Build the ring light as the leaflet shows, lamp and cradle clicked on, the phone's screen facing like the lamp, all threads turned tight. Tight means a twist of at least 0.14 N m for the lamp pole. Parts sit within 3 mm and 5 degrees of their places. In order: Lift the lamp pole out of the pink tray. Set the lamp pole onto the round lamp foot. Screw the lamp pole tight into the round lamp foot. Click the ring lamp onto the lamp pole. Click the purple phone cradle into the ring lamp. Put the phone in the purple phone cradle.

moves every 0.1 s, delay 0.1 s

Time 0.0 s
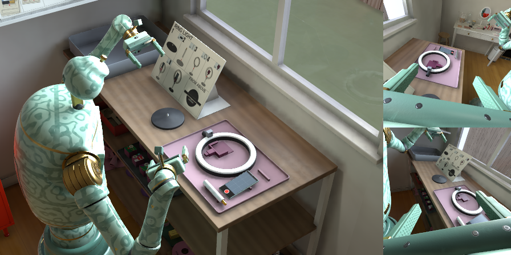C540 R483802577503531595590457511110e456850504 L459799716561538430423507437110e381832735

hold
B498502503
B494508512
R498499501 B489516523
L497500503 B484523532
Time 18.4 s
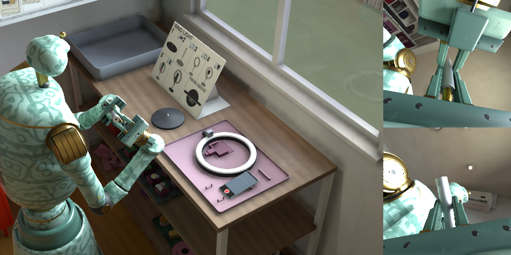C540 R431796624441420489567444549030e415874589 L430800629522454414566442548022e366869700

hold
R503505500
R511514502
R520523506498500502500 L500500500
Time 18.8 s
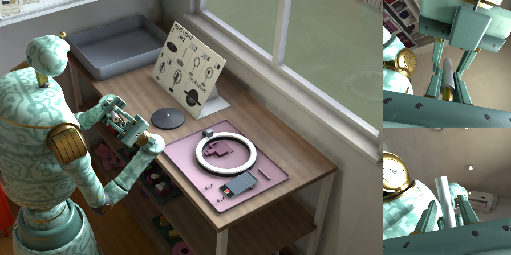C540 R432797624441420488567443548042e415874589 L430800628522454414567442548022e366869700

R528529509497501504500
R529520513494502506500
R523502516491503509500
R519490517489503513500
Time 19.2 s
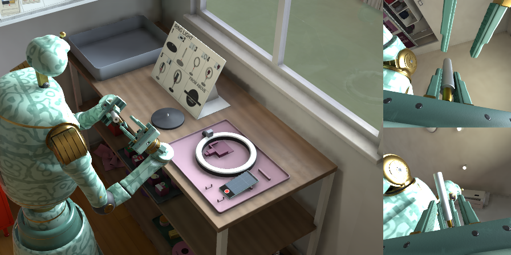C540 R443808628445416494571450550042e418874589 L430801629522454414567443548022e366869700

R520488516489502515500 L499499500
R523488515489501515500 L502500503501499501500e499500500
R526489514489500516500 L505503508503497505500e499499508
R527491513490499517500 L508506513505495509500e499497518
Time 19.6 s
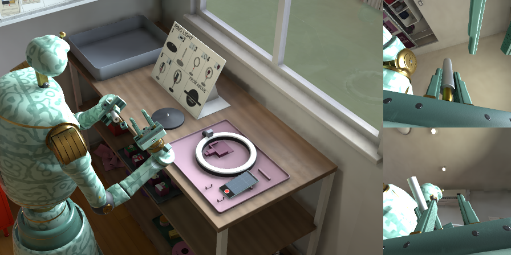C540 R453804635463407510580474554042e417874588 L431801629523455414567443548022e366869700

R527493512491498517500 L512508518507494512500e499494526
R528494511492497517500 L514509521508493514500e500491528
R529496511493497518500 L514510522509492514500
R528497510493496518500 L513510521508493514500
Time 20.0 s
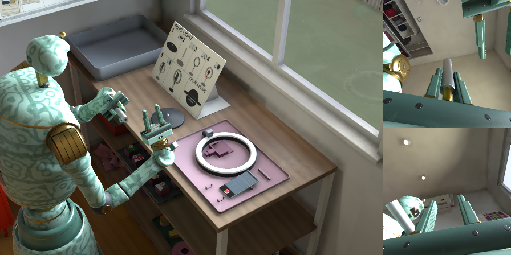C540 R465801641486403522581502558042e416874588 L436804637537469413572450548022e365867711

R529499509494496518500e500500497 L514511522508493515500
R529501509494496518500 L514511522509493515500
R529502509494495518500 L513511523509493514500
R528503509495495518500 L513510523508492514500
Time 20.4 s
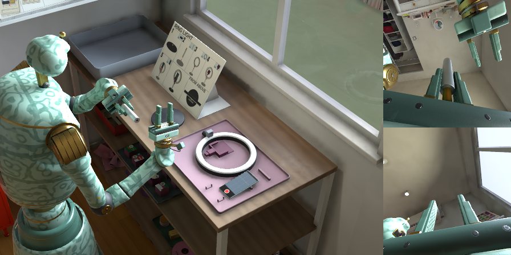C540 R480802646513406533572531561042e416874588 L443810648553493415577461551022e367860724

R527505509496495518500 L513510523508492514500
R526507508496494518500 L512511523509493514500
R526508508497494518500 L512511523509493514500
R525509508497494518500 L512511524509492515500
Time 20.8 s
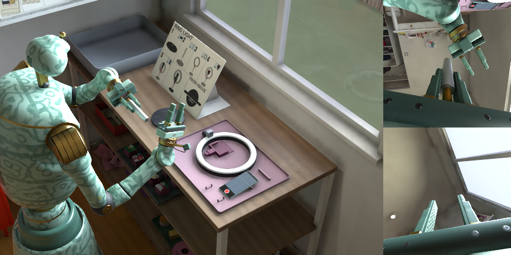C540 R491804649531413539558550564042e417874588 L448814657560514421578471555022e369854730

R524511508497494518500 L512511524509493515500
R522511508497494518500 L512511524508493514500
R522512509498494519500 L512511524508492514500
R520514509498495519500 L511511525509493514500
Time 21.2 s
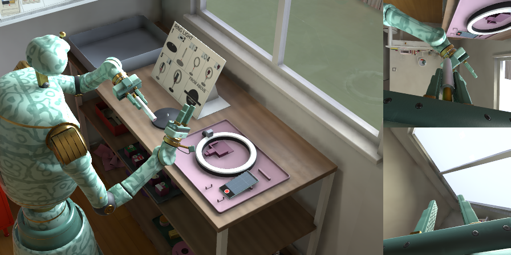C540 R501809653549426546537566565042e419873587 L453820668563537432577481561022e373845738

R519515509498495518500 L510510525509493514500
R518515509498494518500 L510510525509492515500
R517516508498494518500 L511511525509492515500
R515517508498494518500 L510510526509493514500
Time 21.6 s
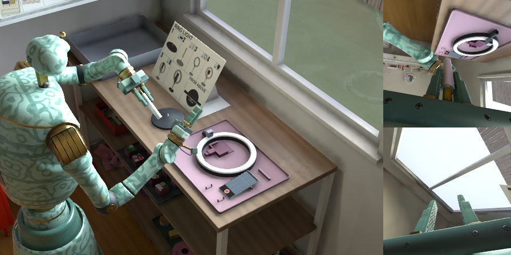C540 R510816657563443553512575565042e421873587 L458825679559559445573490567022e377834743

R513518509498495518500 L509510526509493514500
R512518509499495518500 L509510526509493514500
R511518509499495518500 L510509526509493514500
R509518508498495518500 L510509526509492514500
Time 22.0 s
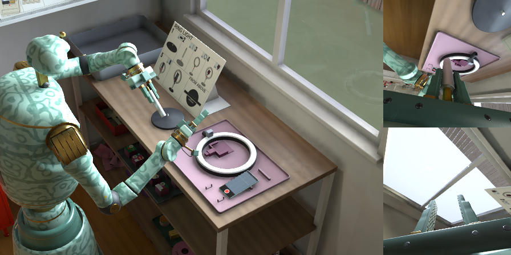C540 R516825661572463559486576564042e424872587 L463830690549578460567496574022e382822745

R508519508498495518500 L509509525509492514500
R507519508498495518500 L508509526509492514500
R505519508498496518500e505498506 L509509526509493514500
R503520508498496518500e504498508 L509509526509493514500
